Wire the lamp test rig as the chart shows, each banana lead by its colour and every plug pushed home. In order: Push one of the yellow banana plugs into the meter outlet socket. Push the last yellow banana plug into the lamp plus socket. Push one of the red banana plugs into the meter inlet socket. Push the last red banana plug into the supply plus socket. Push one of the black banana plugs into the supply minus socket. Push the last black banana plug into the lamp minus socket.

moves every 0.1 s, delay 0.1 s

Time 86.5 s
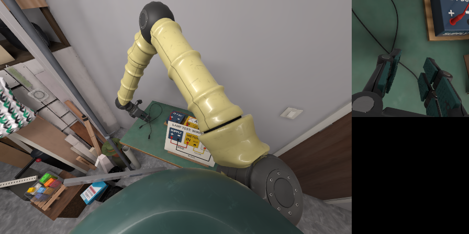C548 R441675399537590522567491427041e485525369 E466549

R479515504490482530500e562513530
R482519501493485525500e548521525
R485522500495488520503
R489521499497492514500
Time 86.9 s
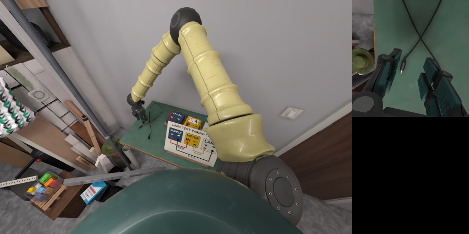C548 R432681400494599513583512445041e509529380 E466549

R493518499498496508500
R497510499499498504500
R500504499
hold
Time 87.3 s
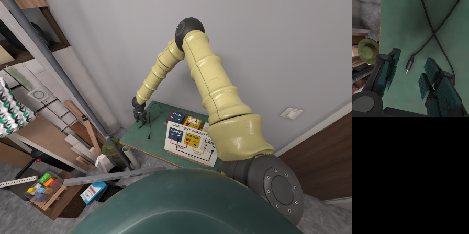C548 R430687399483598510584520450044e514536384 E466549

hold
hold
hold
R500505500500501500495
R499511500500501500490
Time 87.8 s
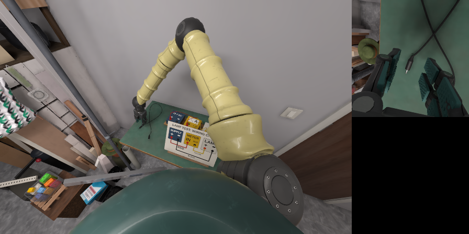C548 R430688400483598510584520450044e514536385 E466549

R498518501500502500500
R497522501500502500497e488516502
R497524500e488517502
R498520501501501500500e489514501
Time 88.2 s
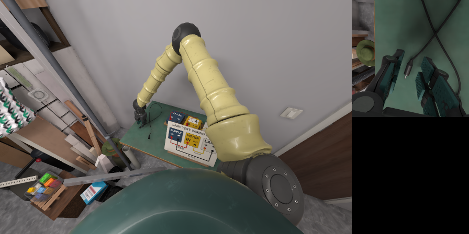C548 R429695400483598510583519447031e510541385 E466549

R499514501e492510500
R499508501
R499505500
R499505500500500500468
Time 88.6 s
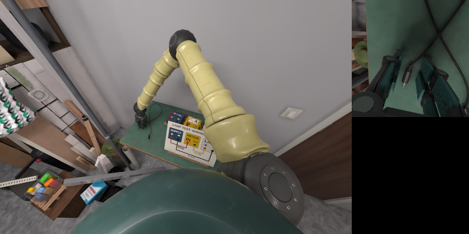C548 R428701401484598511582520447031e507546386 E466549

hold
hold
hold
hold
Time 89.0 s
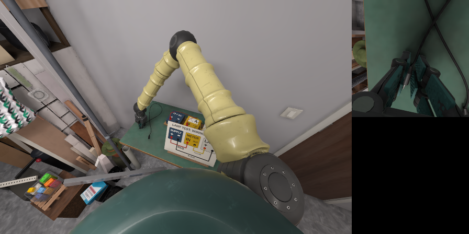C548 R428701400484598510582519447012e507546386 E466549

R499502501
hold
hold
R501495500
R503485500501501500500
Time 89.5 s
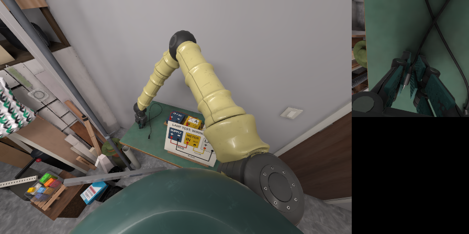C548 R428701400484598510582519447011e507545386 E466549

R509471500502501499500
R517459500503502497500e512463492
R525450502505504495500e515453487
R531446504507505494500e514445481
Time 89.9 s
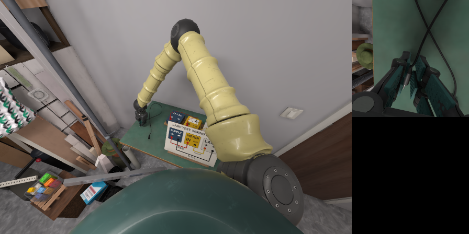C548 R433690400485598514582520446011e510535383 E466549

R535446506509505493500e513446478
R539448509510506490500e511449476
R544454511511508486500e502456474
R548461513512509482500
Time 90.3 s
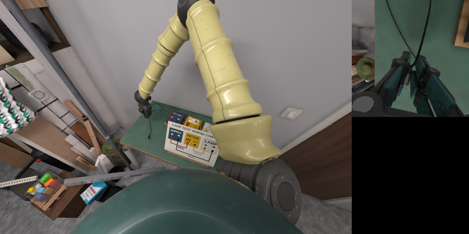C548 R450665404499596529579519441011e516507371 E466549

R552471515513510476500
R556478517514512472500e459485475
R557482517515513469500e450498479
R557486514517513468500e440510481
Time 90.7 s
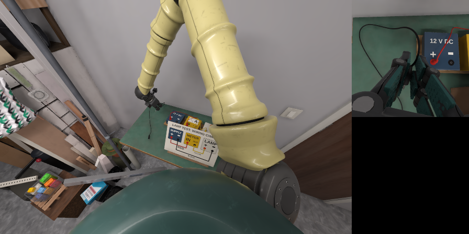C548 R470654410530585543575507434011e507499363 E466549

R552494505520512468500e429525482
R542503493521511469500e423541484
R530513480522509471500e419557484
R519522472522506474500e424570485
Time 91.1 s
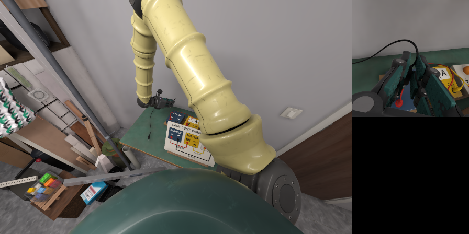C548 R493651412570549552562496422011e480508356 E466549

R512531471519504478500e439576491
R505535476515502483500e468572507
R502534483510501488500e485561512
R501530491506500493500e490545507
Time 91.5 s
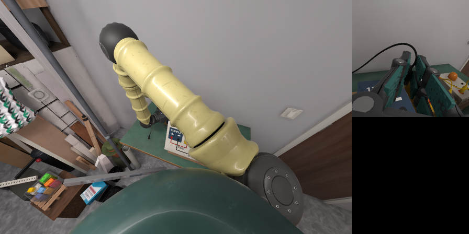C548 R499665401583507556556500417011e455544355 E466549

R499521496
R498511498
R500505498500500500500
hold
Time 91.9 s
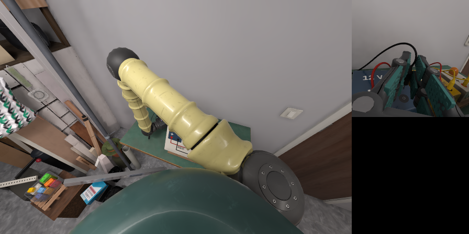C548 R498673399583501556556500417011e453552355 E466549

hold
R499500500
hold
hold
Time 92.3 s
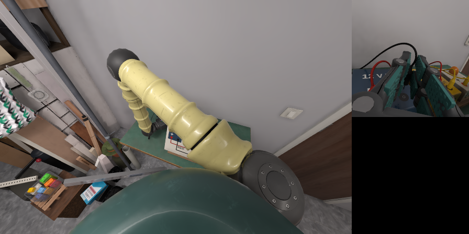C548 R498673399583501556556500417011e453552355 E466549

R502502498
R503505496
R501506496
R500507498
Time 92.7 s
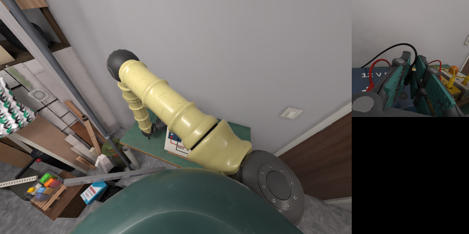C548 R499674398583501556556500417011e453553355 E466549

R500507500
R500507500
R500507500
R500506500
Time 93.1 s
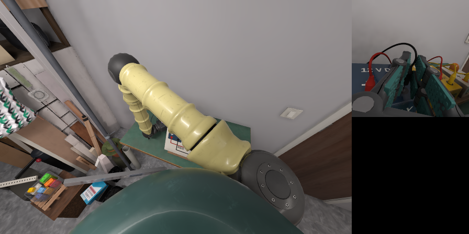C548 R499677398583501556556500417011e452556355 E466549

R500505500
hold
hold
R501502500
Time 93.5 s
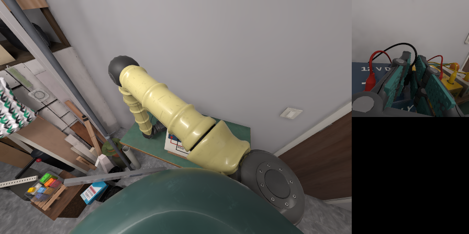C548 R499678398583499556556501417011e452558356 E466549

R501500499
R501502499
R501504499e503504504
R500504499
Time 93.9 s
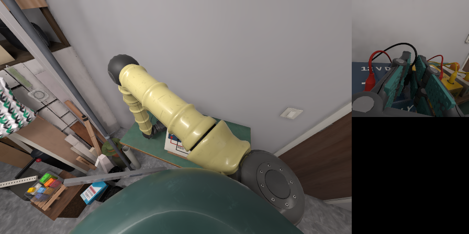C548 R499678398583501556556501417011e452557355 E466549

hold
hold
R499501499
hold
R499503499
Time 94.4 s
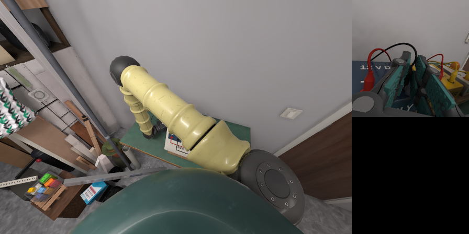C548 R499679398583500556556501417011e452558356 E466549

R499506499
R499507499
R499507499
R499508500
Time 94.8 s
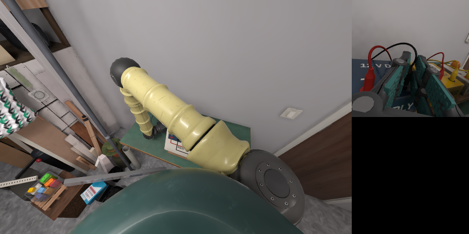C548 R499681398583499556556501417011e452560357 E466549

R499510500
R499508500
hold
R499505500
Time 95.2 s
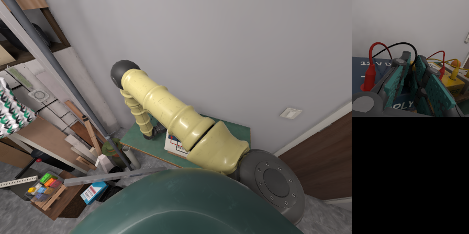C548 R499682398583499556556501417011e452562357 E466549

R500502500
hold
hold
R499500499499500501516
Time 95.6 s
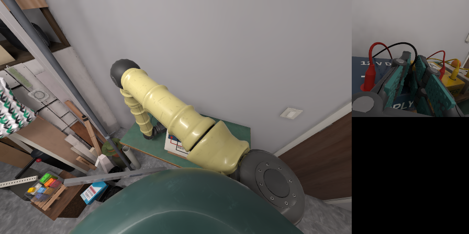C548 R499682398583500556556500417011e452561356 E466549

hold
hold
R500499500
hold
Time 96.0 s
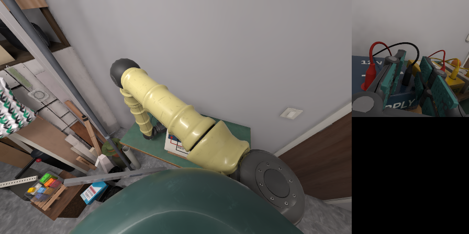C548 R499682398583501556556500417027e452560356 E466549

hold
hold
hold
R496499496
R490499493
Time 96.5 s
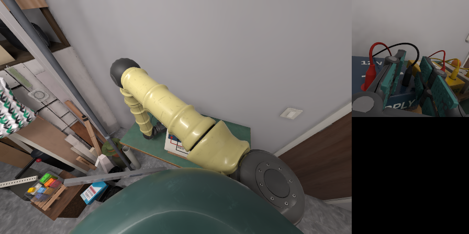C548 R499682398583501556556500417028e452560356 E466549

R482498488499500501500e501496500
R475496484497500502503e511491509
R468493480493500506500e512479507
R462491478488499510504e510467501
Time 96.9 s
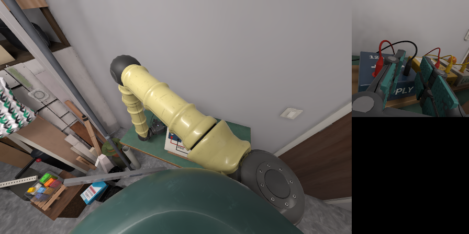C548 R490680392583505556556499417030e453558357 E466549

R460490478481497514500e517455502
R461490481476496517503e529449509
R466493486473494519500e542451517
R471497491471491520500e553457523
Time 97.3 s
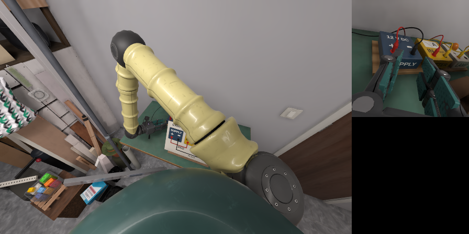C548 R473676383575539553562487422036e461540359 E466549

R477500495471488519500e560466526
R479501497472486519504e565474528
R481502497473484520500e569482529
R482502498475482521500e573489529
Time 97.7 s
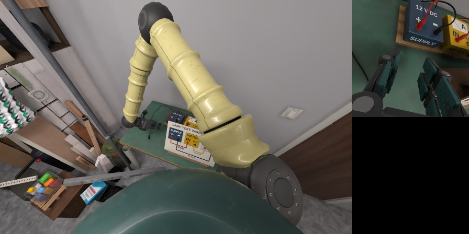C548 R463676381550577540579478443040e484525369 E466549

R483502498477481522500e576498528
R482503497478480523503e577506526
R483507497481479523500e572516524
R484511496484479523500e566525522
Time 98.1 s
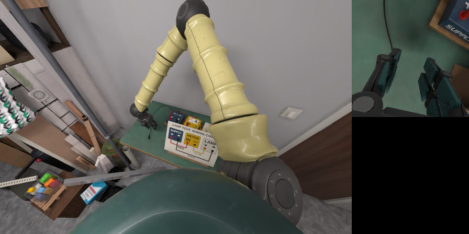C548 R454678380508598517598496478043e522526382 E466549

R488516495487482520500
R492519495491485516500
R496520495494490511500
R498516496497494507500
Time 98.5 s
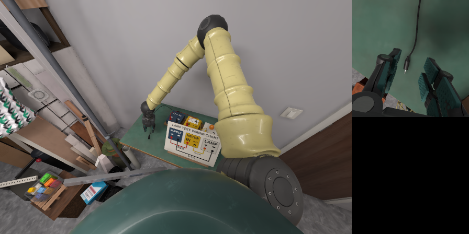C549 R450684378485599503599515498043e535534387 E466549

R500509498499497504500
R500503499
hold
hold
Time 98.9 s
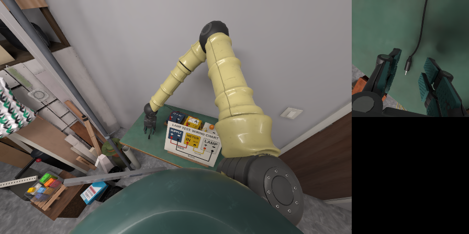C548 R450688377480598500598520502043e538539389 E466549

R499505499500499500496e498506501
R498512499500498500489e496511503
R497518499e490514503
R495522499500499500495e488517504
